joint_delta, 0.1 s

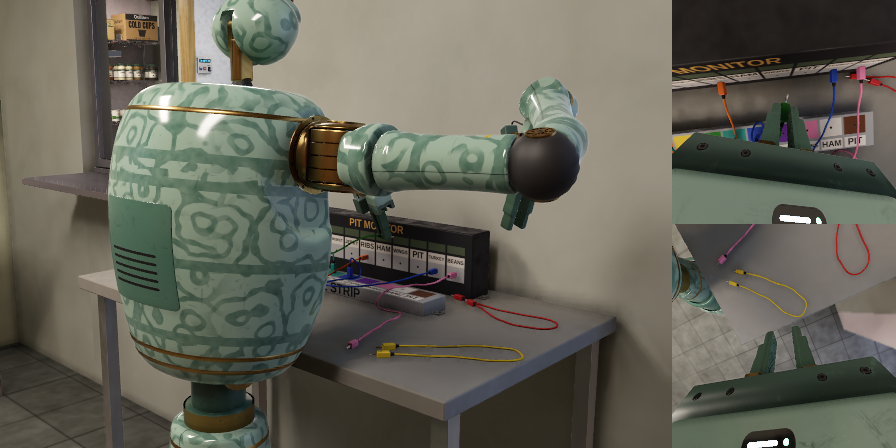R joints 91 87 -69 120 145 -111 -7, 371 -364 1085, 6 29 -96, 98 -22 -1, 23. L joints 97 29 -100 84 95 -76 62, 620 134 964, 39 -7 -92, -33 -94 -6, 11. Torso joints 329. Base. Camera -782 -1026 1311, 72 68 -18, 69 -73 0

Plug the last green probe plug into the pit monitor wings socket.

L475489485495418531614489 B500500500
